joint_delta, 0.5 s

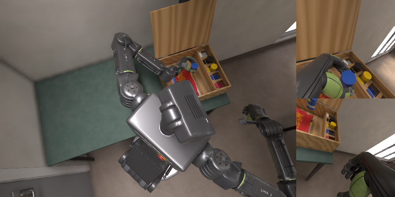R joints 65 80 -67 132 71 -57 25, 392 -249 214, 0 0 -100, 86 51 0, 38, tips 8 6 124, 21 62 125, 4 57 125, -12 58 122, -28 59 109. L joints 74 56 -106 135 -1 -73 163, 464 136 188, 53 -61 -59, -75 -66 2, 35, tips 15 -22 124, 24 -71 125, 6 -72 125, -10 -42 56, -22 -42 51. Torso joints 472. Base. Camera -105 -41 1194, 22 24 -95, 66 -75 -3

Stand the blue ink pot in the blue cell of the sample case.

R500501500501501500500500t500500500i500500500m500500500r500500500l500500500 L368268689366521264452485t501485497i499507498m501507498r500500500l500500500 B500500500
